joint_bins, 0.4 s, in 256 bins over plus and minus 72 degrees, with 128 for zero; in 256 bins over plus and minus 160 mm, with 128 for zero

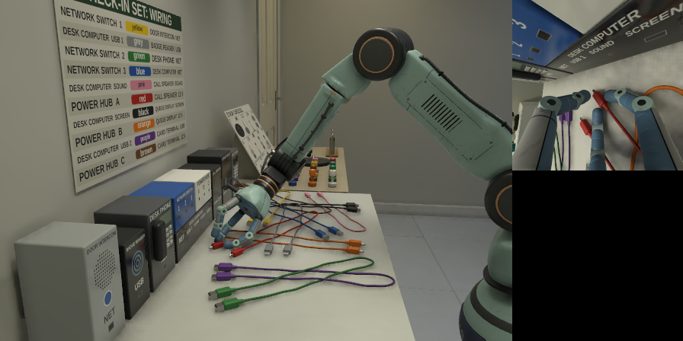R joints 23 28 104 -98 -55 -134, 563 -37 21, 53 62 -59, -39 -44 -81, 25, tips 0 -21 147, 18 10 147, -18 10 146. Torso joints 115. Base. Camera 317 822 381, 18 -96 -22, -98 -18 -1

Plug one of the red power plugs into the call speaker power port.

128 130 128 129 128 126 16 128 136 129 122 125 128 134 124 128 128 128 128 128
